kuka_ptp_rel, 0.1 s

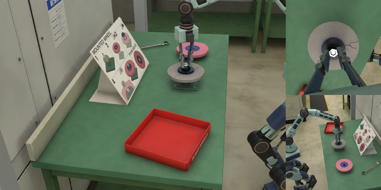R joints 12 35 -14 82 9 64 55, 555 -200 122, 0 0 -100, -99 -14 0, 23. Torso joints 298. Base. Camera 981 1288 935, -12 -83 -54, -98 17 -5

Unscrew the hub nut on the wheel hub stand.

PTP_REL {A1 1.72, A2 -0.19, A3 2.62, A4 0.05, A5 -1.74, A6 -0.14, A7 -11.46}
GRIP(0.0)
